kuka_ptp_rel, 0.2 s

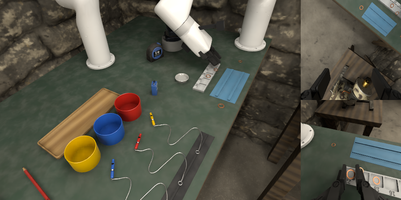R joints 140 30 -58 139 164 19 -134, 197 124 45, 28 66 -70, 92 -39 0, 21. L joints -30 -19 24 135 19 61 -107, 453 324 229, 6 -15 -99, -100 2 -7, 89. Camera 834 -130 470, -72 0 -69, 8 99 -9

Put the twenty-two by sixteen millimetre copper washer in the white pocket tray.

R: PTP_REL {A1 -0.13, A2 0.29, A3 0.25, A4 -0.12, A5 0.11, A6 0.10, A7 0.13}
R: GRIP(19.4)
